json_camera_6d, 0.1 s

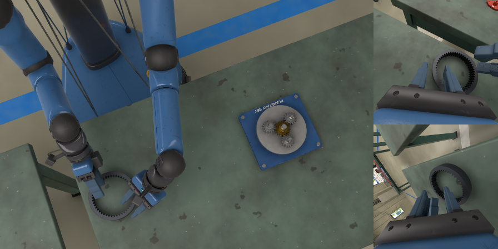R -254 183 1288, 29 79 55, -13 -53 83, 40. L -162 239 1301, -54 61 59, -65 -74 16, 40. Base. Camera 1387, 1 -23 -97
{"right": {"position": [-0.254, 0.183, 1.288], "rotation": [-0.949, 0.312, 0.050, -0.132, -0.535, 0.835], "gripper": 0.040}, "left": {"position": [-0.162, 0.239, 1.301], "rotation": [-0.531, 0.295, -0.794, -0.653, -0.740, 0.162], "gripper": 0.040}, "base": [0.000, 0.000, 0.000]}

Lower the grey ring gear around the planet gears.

{"right": {"position": [-0.262, 0.190, 1.296], "rotation": [-0.825, 0.462, -0.325, -0.510, -0.361, 0.781], "gripper": 0.040}, "left": {"position": [-0.173, 0.250, 1.311], "rotation": [-0.530, 0.291, -0.796, -0.653, -0.739, 0.164], "gripper": 0.040}, "base": [0.000, 0.000, 0.000]}
